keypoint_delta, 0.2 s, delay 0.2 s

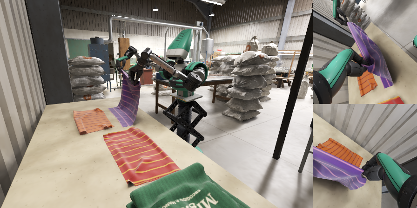R -308 112 1343, -9 98 -16, -84 -16 -52, 0, tips 12 47 123, 22 49 125, 2 47 126, -12 47 122, -28 49 109. L -136 166 1033, -21 98 -5, 48 5 -87, 0, tips 10 -48 122, 21 -50 125, 4 -54 127, -12 -47 122, -27 -49 110. Base. Camera 1268, 0 29 96, 100 -1 0

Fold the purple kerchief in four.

R518538511509502505508503505t508533480i497478489m503488493r500501500l500500500 L514539508519503505515502513t511467481i497521489m501514493r500500500l500500500 B500500500
